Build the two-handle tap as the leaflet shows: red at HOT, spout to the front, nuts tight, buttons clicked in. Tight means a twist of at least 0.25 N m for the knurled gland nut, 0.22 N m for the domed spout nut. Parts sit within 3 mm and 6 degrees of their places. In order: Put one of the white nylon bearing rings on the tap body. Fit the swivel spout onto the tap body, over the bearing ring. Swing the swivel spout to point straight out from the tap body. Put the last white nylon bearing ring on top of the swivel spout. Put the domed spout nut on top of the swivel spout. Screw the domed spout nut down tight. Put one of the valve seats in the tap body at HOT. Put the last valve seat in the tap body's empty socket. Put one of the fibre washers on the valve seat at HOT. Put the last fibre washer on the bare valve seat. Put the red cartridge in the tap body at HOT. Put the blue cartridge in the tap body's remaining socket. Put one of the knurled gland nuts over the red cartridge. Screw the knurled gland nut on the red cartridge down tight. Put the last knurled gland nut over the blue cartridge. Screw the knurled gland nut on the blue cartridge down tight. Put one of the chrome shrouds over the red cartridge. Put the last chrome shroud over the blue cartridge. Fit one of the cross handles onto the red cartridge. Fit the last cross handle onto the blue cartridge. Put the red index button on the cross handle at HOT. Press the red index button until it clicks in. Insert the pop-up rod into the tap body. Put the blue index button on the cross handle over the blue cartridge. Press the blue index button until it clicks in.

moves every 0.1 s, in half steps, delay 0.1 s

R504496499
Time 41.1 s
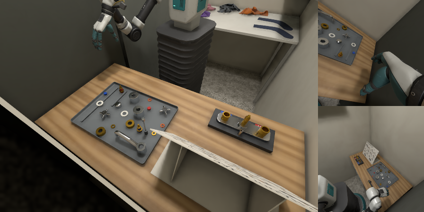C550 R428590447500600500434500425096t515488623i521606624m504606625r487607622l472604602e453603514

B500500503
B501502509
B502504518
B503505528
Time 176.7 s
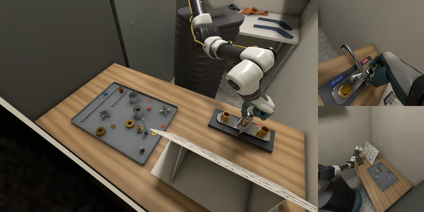C550 R587615339501600500599499489015t513526625i517568625m506545569r490542562l478541556e551573417

Rt503497499i498503500
Rt502496500i499505500
Rt498497500i501504500
Rt490499500i509501500
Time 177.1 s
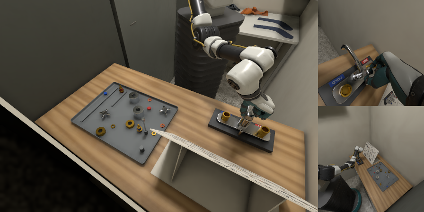C550 R587615340501600500599499489021t517523624i515572625m506545569r490542562l478541556e551573417

Rt483504500i516496500
Rt482508500i517492500
Rt489510500i510491500
Rt499511500i501490499
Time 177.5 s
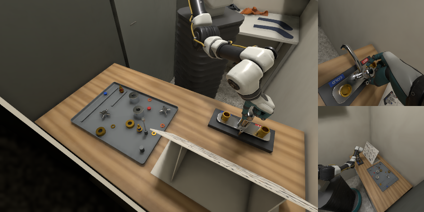C550 R587615339501600500599499489015t498526625i532568625m506545569r490542562l478541556e551573417

Rt507513499i494488497
Rt510513499i492487497
Rt511508500i494491498
Rt512507499i494492497
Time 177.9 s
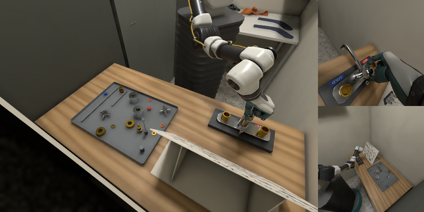C550 R587615339501600500599499489005t498533624i531561625m506545569r490542562l478541556e551573417

Rt513507499i493492497
Rt513508498i492492496
Rt514509497i492492496
Rt514510497i492491496
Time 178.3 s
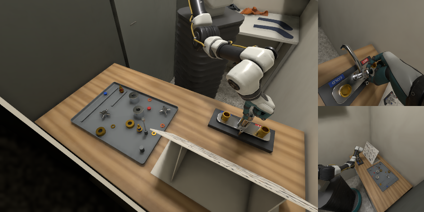C550 R587615339501600500599499489011t503529625i526565625m506545569r490542562l478541556e551573417

Rt514511497i493490497
Rt512513497i494488497
Rt510514496
Rt504499500i498502500
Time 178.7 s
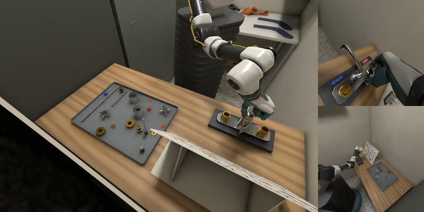C550 R587615339501600500599499489016t515526625i516569625m506545569r490542562l478541556e551573417

Rt502495500i499504500
Rt499495500i500504500
Rt493497500i506502500
Rt485502500i514498500
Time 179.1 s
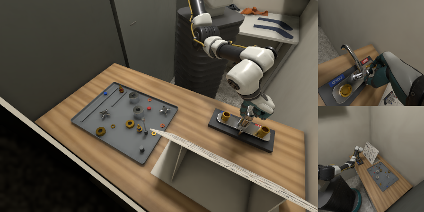C550 R587615340501600500599499489022t515521625i516573625m506545569r490542562l478541556e551573417

Rt481507500i517493500
Rt485510499i513491499
Rt495511499i505491499
Rt505512499i497489498
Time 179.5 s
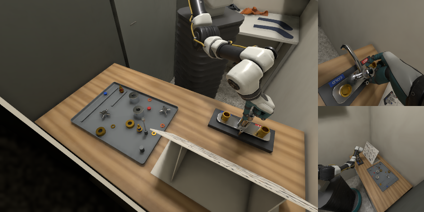C550 R587615339501600500599499489011t497529625i533565625m506545569r490542562l478541556e551573417

Rt510513499i493488497
Rt512508500
Ri494492498
Rt512507499i493492497
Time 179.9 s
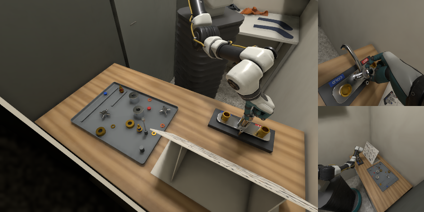C550 R587615339501600500599499489006t500532625i531561625m506545569r490542562l478541556e551573417

Rt512508498i492492497
R501498504t513508498i492492497
Rt514509497i492492496
Rt513511497i492491497
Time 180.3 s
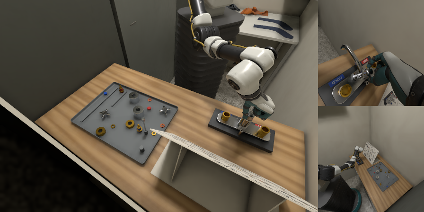C550 R587615339501600500599499489013t507527625i524566625m506545569r490542562l478541556e551573417

Rt512513496i493490496
Rt511514496i496489497
Rt505500499i497501500
Rt503496500i498504500
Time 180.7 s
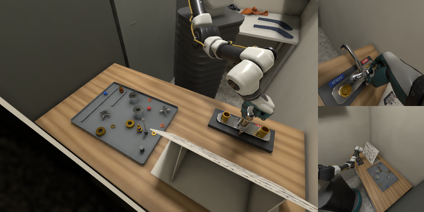C550 R587615339501600500599499489015t515526625i516568625m506545569r490542562l478541556e551573417

Rt501495500i498505500
Rt497497500i503503500
Rt488500500i510500500
Rt482505500i517495500
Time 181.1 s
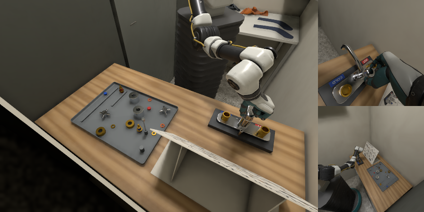C550 R587615340501600500599499489022t515521624i516573625m506545569r490542562l478541556e551573417

Rt482509500i516492500
Rt491510500i509491500
Rt502511500i500489499
Rt509513499i493487497
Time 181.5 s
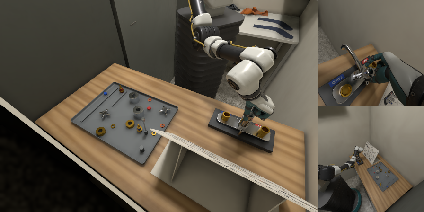C550 R587615339501600500599499489007t497531625i533562625m506545569r490542562l478541556e551573417

Rt510512499i492488497
Rt511508500i493491497
Rt512507499i494492497
Rt513507499i493492497
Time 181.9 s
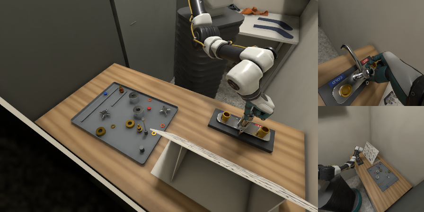C550 R587615340501600500599499489007t499532625i530562626m506545569r490542562l478541556e551573417

Rt513508498i492492496
Rt514509497i492491496
Rt514511496i492490496
Rt513512496i493489496
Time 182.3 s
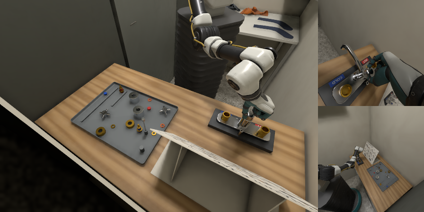C550 R587616340501600500599499489014t507527625i523566625m506545569r490542562l478541556e551573417

Rt511513497i495488497
hold
Rt503498500i498502500
Rt501495500i498505500
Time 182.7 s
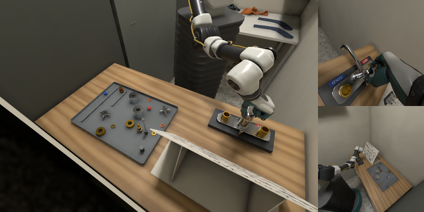C550 R587616339501600500599499489016t517526625i515569626m506545569r490542562l478541556e551573417

Rt498495500i500504500
Rt491498500i507502500
Rt484503500i515497500
Rt482508500i518493500
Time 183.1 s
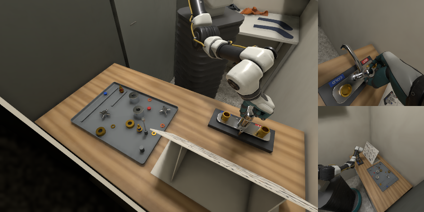C550 R587615340501600500599499489022t512521625i519573626m506545569r490542562l478541556e551573417

Rt487510499i512491499
Rt497511500i503490499
Rt506512499i495488498
Rt510513499i492487497
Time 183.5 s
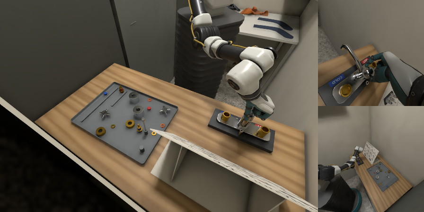C550 R587615339500600500599500489006t497532625i532561625m506545569r490542562l478541556e551573417

Rt512508500i494491498
Ri494492497
Rt512507499i493492497
Rt512508498i492492496
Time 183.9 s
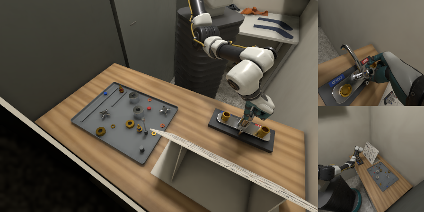C550 R587615339501600500599499489007t501531625i530562625m506545569r490542562l478541556e551573417

Rt513509497i491492496
Rt514510496i492491496
Rt513511497i492490497
Rt512513497i494489497
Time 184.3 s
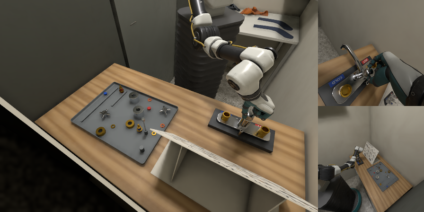C550 R587616339501600500599499489014t509526625i521567625m506545569r490542562l478541556e551573417

hold
Rt504499499i498502500
Rt502496499i499505500
Rt501496500
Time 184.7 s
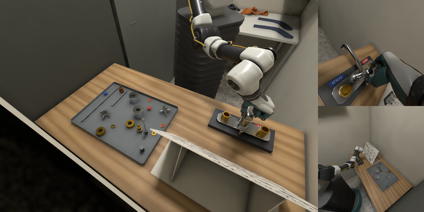C550 R587615339501600500599499489018t516524624i514570625m506545569r490542562l478541556e551573417

Rt495497500i504503500
Rt487501500i512499500
Rt482506500i518494500
Rt484509500i516491500
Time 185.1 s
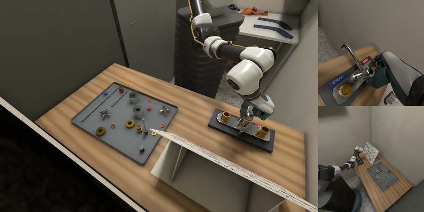C550 R587615340501600500599499489021t508522625i523572626m506545569r490542562l478541556e551573417

Rt493510500i507491499
Rt503512499i497489498
Rt509513499i492487497
Rt511509500i493490498
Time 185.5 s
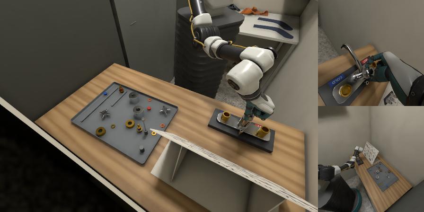C550 R587615339501600500599499489005t498533624i532561625m506545569r490542562l478541556e551573417

Rt511507500i494491498
Rt512507499i494492497
Rt513508498i493492496
Rt514508498i492492496
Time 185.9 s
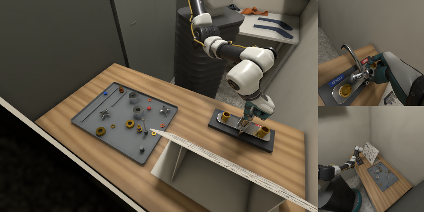C550 R587615339501600500599499489008t501531625i529563625m506545569r490542562l478541556e551573417

Rt514509497i491492496
Rt514511497i492491497
Rt513512497i493489497
R501496502t511513496i495488497
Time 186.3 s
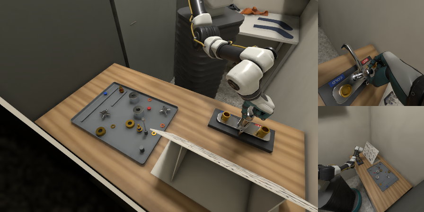C550 R587616340501600500599499489015t510526625i520568625m506545569r490542562l478541556e551573417

Rt506500500i496501500
Rt503497500i498503500
Rt501495500i499505500
Rt497496500i501503500
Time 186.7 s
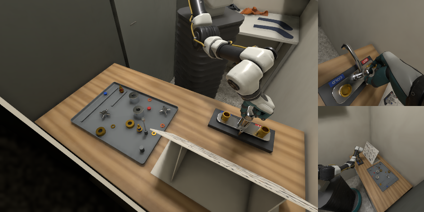C550 R587615339501600500599499489019t517524625i515571626m506545569r490542562l478541556e551573417

Rt490499500i509501500
R501498504t483504500i516496500
Rt482509499i517492499
Rt489510499i511491499
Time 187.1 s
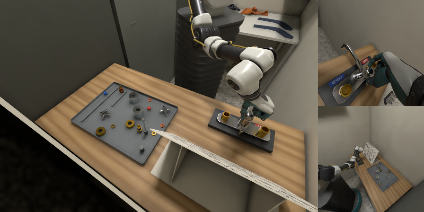C550 R587616339501600500599499489020t504523625i527571626m506545569r490542562l478541556e551573417

Rt499511500i501490499
Rt507512500i494488498
Rt510513499i492487497
Rt511508500i494491498
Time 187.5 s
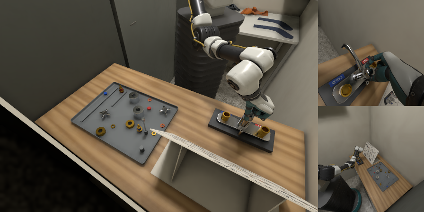C550 R587616340501600500599499489005t498533625i531561625m506545569r490542562l478541556e551573417

Rt512507499i494492497
Rt513507499i493492497
Rt513508498i492492496
Rt514509497i492492496
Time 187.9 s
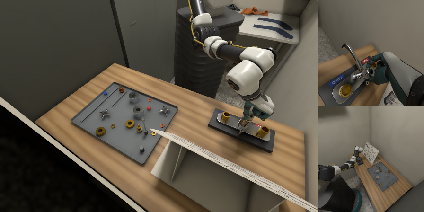C550 R587616339501600500599499489009t502529625i528563625m506545569r490542562l478541556e551573417

Rt514511497i492491497
Rt513512497i492490497
Rt512513497i494489497
hold
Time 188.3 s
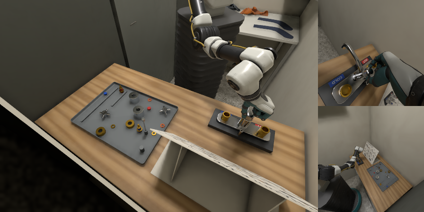C550 R587616339501600500599499489015t512526625i518568625m506545569r490542562l478541556e551573417

Rt504499499i498502500
Rt503496499i499505500
Rt500495500
Rt493497500i505503500
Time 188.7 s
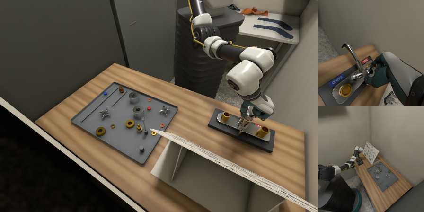C550 R587616340501600500599499489021t517523624i515572625m506545569r490542562l478541556e551573417

Rt485502500i513498500
Rt482507500i518493500
Rt486510500i514491500
Rt495510500i505491499
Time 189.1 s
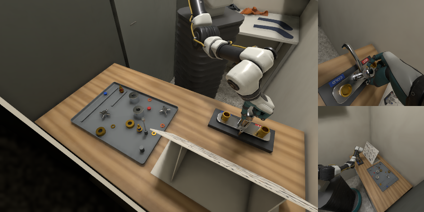C550 R587616339501600500599499489014t498526625i533567626m506545569r490542562l478541556e551573417

Rt505512499i497489498
Rt510513499i493487497
Rt511508500i493491498
Rt511507499
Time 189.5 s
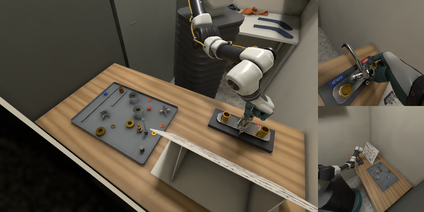C550 R587616339501600500599499489005t499533625i532561625m506545569r490542562l478541556e551573417

Rt512507499i493492497
Rt512508498i493492496
Rt513509498i492492496
Rt514510497i492492496
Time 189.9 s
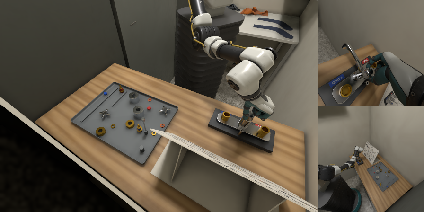C550 R587616340501600500599499489010t503529625i527564625m506545569r490542562l478541556e551573417

Rt514511497i492491497
Rt513512497i493489497
Rt511513496
Rt505499500i496501500
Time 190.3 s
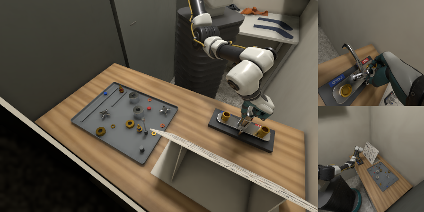C550 R587616340501600500599499489016t513526625i517568625m506545569r490542562l478541556e551573417

Rt503496500i499503500
Rt501495500i499504500
Rt496497500i503503500
Rt488500500i510500500
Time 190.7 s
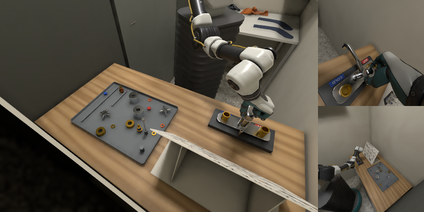C550 R587616340501600500599499489021t517522625i515572626m506545569r490542562l478541556e551573417

Rt482505500i517495500
Rt483509499i517492499
Rt491510499i509491499
Rt501511500i499490499
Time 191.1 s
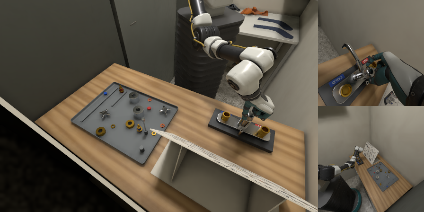C550 R587616339501600500599499489013t498527625i533567625m506545569r490542562l478541556e551573417

Rt509513500i493488498
Rt510512499i492488497
Rt511508500i494491498
Rt512507499i494492497
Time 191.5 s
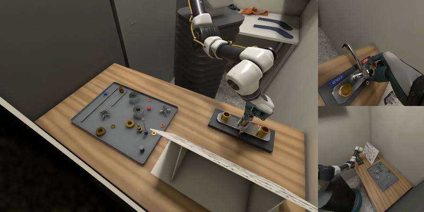C550 R587616340501600500599499489005t498533625i531561625m506545569r490542562l478541556e551573417

Rt513507499i493492497
Rt514508498i492492496
Rt514509497i491492496
Rt514511496i492491496
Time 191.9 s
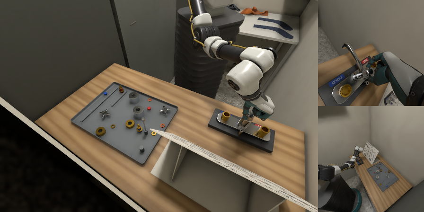C550 R587616339501600500599499489013t506527625i524566625m506545569r490542562l478541556e551573417

Rt513512496i493490496
Rt511513496i495488497
Ri497488497
Rt504498500i498503500
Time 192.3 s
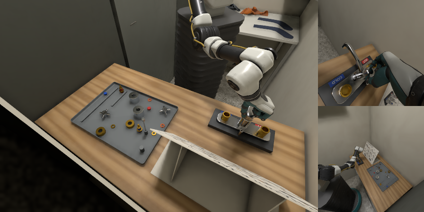C550 R587616339501600500599499489016t515526624i516568625m506545569r490542562l478541556e551573417

Rt502495500i499505500
R501496504t499495500i501505500
Rt491498500i507502500
Rt484503500i515497500
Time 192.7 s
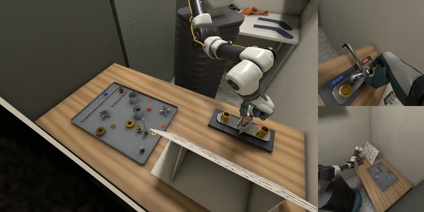C550 R587616340501600500599499489023t514521624i517573625m506545569r490542562l478541556e551573417

Rt481508500i517492500
Rt487510500i512491500
Rt497511500i503490499
Rt507513499i495488498
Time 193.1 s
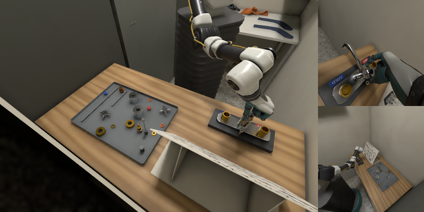C550 R587616339501600500599499489011t496529625i534565625m506545569r490542562l478541556e551573417

Rt511513499i493487497
Rt512508500i494491498
Rt512507500i494492497
Rt513507499i493492497
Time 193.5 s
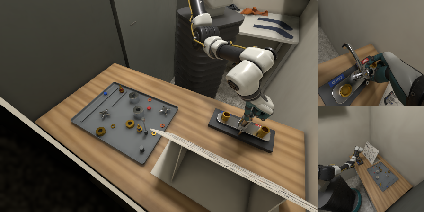C550 R587616339501600500599499489006t500532625i531562625m506545569r490542562l478541556e551573417

Rt513507498i492492496
Rt514508497i491492496
Rt514509497i491491496
Rt514511497i492490497
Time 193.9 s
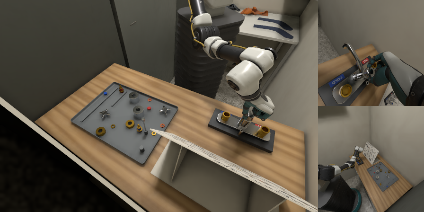C550 R587616340501600500599499489013t505528624i524566625m506545569r490542562l478541556e551573417

Rt512513497i494489497
Rt510514496
Rt505499500i498501500
Rt503496500i499504500
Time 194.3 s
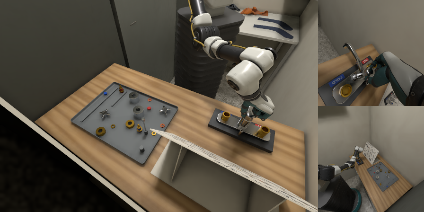C550 R587616339501600500599499489016t516525625i515569625m506545569r490542562l478541556e551573417

Rt501495500i499505500
Rt495497500i504503500
Rt486501500i512499500
Rt481506500i517494500
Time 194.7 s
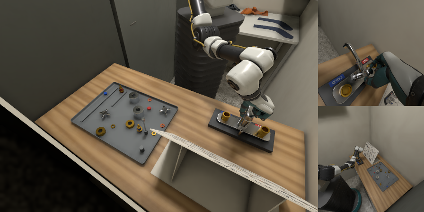C550 R587616339501600500599499489022t511521625i520573626m506545569r490542562l478541556e551573417

Rt483509499i515491499
Rt493510499i507491499
Rt503512499i498489498
Rt510513500i493487498
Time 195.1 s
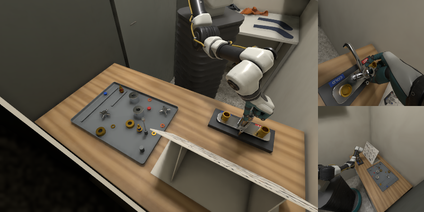C550 R587616339501600500599499489008t496531624i534563625m506545569r490542562l478541556e551573417

Rt511508500i493490498
Rt511507500i494492498
Rt512507499i493492497
Rt513508499i493493497
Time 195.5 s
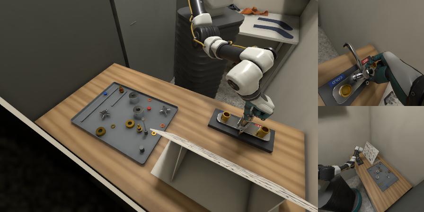C550 R587616339501600500599499489007t500531625i530562625m506545569r490542562l478541556e551573417

Rt513509498i492492496
Rt514510497i492492496
Rt514511496i492491496
Rt513512497i493489497
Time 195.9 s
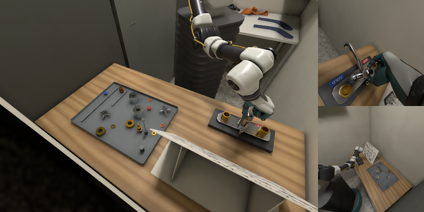C550 R587616339501600500599499489014t508527625i521567625m506545569r490542562l478541556e551573417

Rt511513496i495488497
Rt506500500i496501500
Rt504497500i498503500
Rt504496500i499505500
